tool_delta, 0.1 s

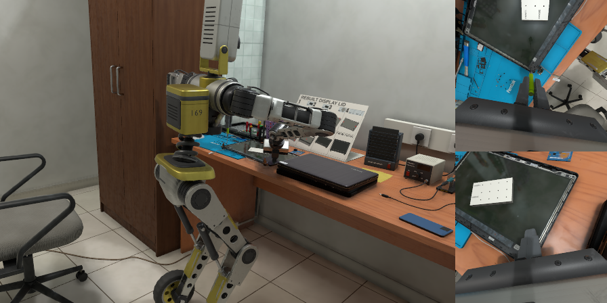R 244 548 1725, 7 78 62, 99 2 -13, 0. L 22 438 1918, -2 100 2, -48 0 -87, 10. Base. Camera 1320, 1 29 96, 100 -4 0

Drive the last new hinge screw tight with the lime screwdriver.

R500500502500500500500 L501499507500500501490 B500500500
